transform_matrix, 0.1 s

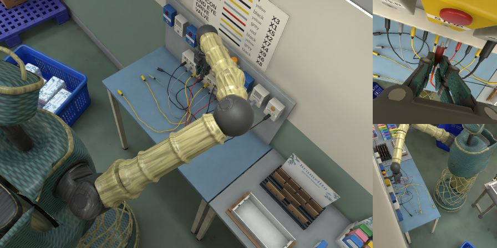R 797 -176 1121, 4 -1 -100, -24 -97 0, 13. Base. Camera -40 -596 2272, 43 24 -87, 58 -81 6
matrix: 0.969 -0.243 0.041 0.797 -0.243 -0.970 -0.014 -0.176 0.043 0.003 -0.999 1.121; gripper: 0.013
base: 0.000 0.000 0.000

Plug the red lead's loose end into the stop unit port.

matrix: 0.969 -0.244 0.041 0.800 -0.243 -0.970 -0.014 -0.176 0.044 0.003 -0.999 1.121; gripper: 0.000
